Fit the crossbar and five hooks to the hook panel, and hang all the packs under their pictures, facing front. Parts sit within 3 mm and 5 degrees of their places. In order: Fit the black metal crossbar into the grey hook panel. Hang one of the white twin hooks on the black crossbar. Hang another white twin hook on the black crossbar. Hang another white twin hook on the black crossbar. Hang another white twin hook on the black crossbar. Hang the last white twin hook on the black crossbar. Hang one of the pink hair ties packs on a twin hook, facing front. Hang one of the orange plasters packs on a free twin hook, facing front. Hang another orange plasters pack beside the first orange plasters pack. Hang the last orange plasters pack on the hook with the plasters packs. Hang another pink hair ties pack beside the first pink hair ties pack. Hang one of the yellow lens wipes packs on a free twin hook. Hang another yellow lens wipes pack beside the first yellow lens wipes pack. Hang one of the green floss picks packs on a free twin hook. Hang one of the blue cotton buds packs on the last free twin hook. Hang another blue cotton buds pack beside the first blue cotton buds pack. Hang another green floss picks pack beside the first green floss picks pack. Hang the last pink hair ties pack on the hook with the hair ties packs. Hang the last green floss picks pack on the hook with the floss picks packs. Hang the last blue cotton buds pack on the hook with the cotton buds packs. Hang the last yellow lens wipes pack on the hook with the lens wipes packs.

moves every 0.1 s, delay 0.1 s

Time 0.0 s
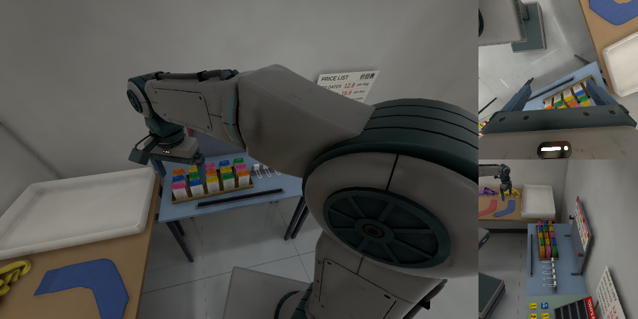C542 R465586329500600500402500521110e531521271

hold
B500500504
B500500513
B500500527
B500500541
R499500499 B500500553
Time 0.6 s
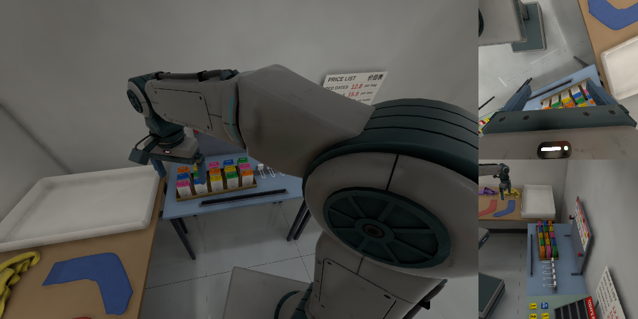C542 R465586329500600500402500521110e532521271

B500500563
R499500499 B500500570
B500500576
B500500579
B500500580
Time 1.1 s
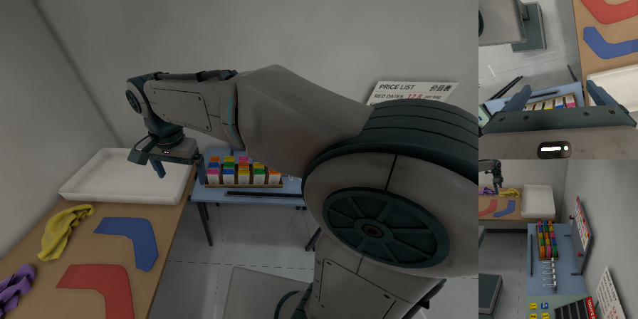C542 R465586328500600500402500521110e532521272

B500500578
B500500575
B500500568
B500500560
B500500549
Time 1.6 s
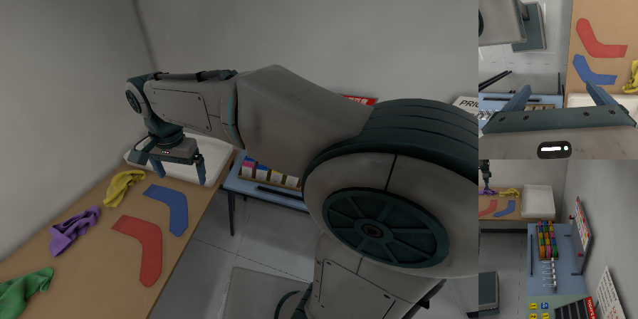C542 R465586328500600500402500521110e531521271

B500500537
B500500523
R502500501 B500500510
B506500502
B518500499
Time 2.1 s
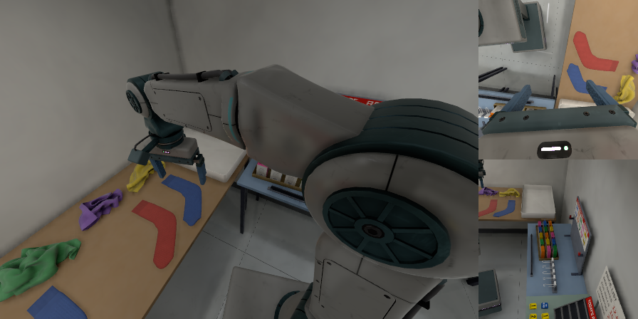C542 R465586329500600500402500521110e531521271

B533500498
B545500498
B555500499
B561500499
B564500500
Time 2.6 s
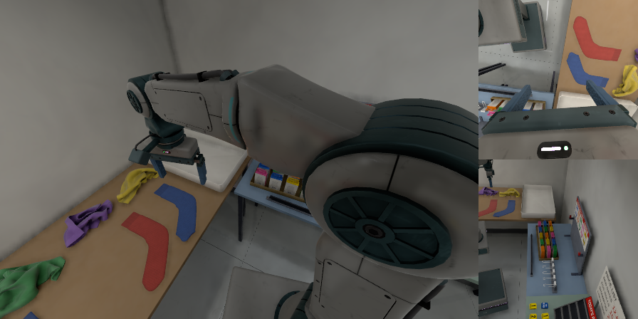C542 R465586329500600500402500521110e531521272

B563500499
B559500500
B551500500
B541500500
B528500500
